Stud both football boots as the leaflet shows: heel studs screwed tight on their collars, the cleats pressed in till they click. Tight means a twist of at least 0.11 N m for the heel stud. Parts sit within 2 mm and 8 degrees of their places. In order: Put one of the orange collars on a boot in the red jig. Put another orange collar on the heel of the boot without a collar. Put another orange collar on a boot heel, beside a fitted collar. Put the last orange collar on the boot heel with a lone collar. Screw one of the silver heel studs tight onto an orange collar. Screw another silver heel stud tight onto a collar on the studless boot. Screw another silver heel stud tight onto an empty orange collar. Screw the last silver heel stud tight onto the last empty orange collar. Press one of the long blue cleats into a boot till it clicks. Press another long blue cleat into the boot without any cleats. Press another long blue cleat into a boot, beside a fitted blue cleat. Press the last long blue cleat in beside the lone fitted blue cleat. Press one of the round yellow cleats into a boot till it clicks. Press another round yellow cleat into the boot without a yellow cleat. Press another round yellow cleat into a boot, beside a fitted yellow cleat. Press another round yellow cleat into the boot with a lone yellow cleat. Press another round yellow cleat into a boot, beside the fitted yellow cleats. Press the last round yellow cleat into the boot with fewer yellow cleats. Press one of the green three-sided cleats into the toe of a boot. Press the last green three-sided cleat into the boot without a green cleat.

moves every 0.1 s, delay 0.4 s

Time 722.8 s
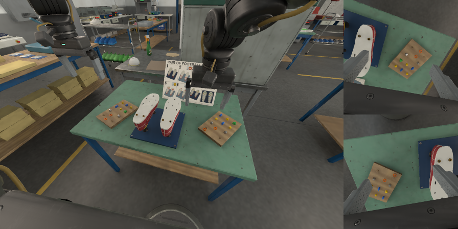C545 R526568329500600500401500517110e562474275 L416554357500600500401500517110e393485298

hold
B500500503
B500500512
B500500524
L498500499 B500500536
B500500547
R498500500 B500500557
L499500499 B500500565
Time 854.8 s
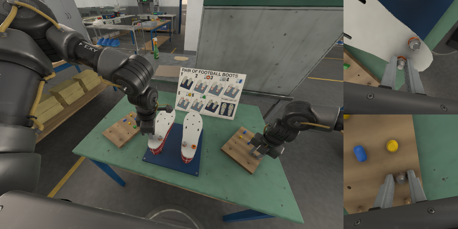C545 R604645319500600500565500424025e639546280 L474610327500600500485500401015e420513332

L500500500500566500500
L500500500500552500510e501497499
L500500500500529500509
L500500500500510500500
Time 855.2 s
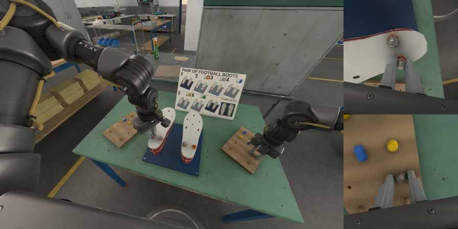C545 R604645320500600500565500424025e639546280 L474610327500600500414500448015e420513332

hold
L500500500500487500500
L500500500500463500500
L500500500500444500500
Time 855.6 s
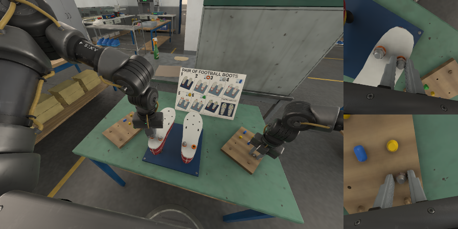C545 R604645320500600500565500424025e639546280 L474611327500600500400500504024e420512331

L500500500500435500500e499501500
L499500500500435500500
L499500500500434500500
L500499499500434500500e499501501
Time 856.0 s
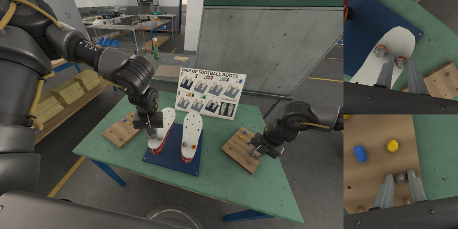C545 R604645320500600500565500424025e639546280 L474611327500600500403500475024e420513332

L500500500500434500500
L500500500500434500500
L500500500500434500500e500501500
L500500500500434500500
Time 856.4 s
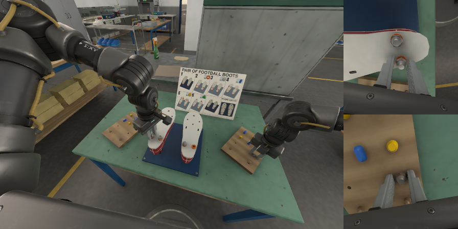C545 R604645320500600500565500424025e639546280 L474610327500600500456500410024e419514332

L500500500500434500500
L500500499500435500500e500500500
L500500500500434500500
L500500500500434500500
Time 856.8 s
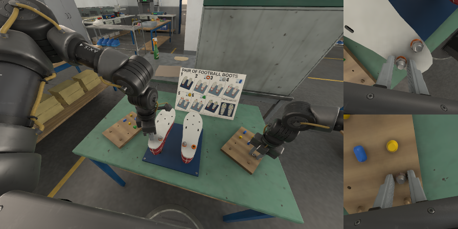C545 R604645319500600500565500424025e639546280 L474611327500600500541500409024e419514332

L500499500500435500500
L500500500500434500500e501500500
L499500500500434500500
L500500500500434500500
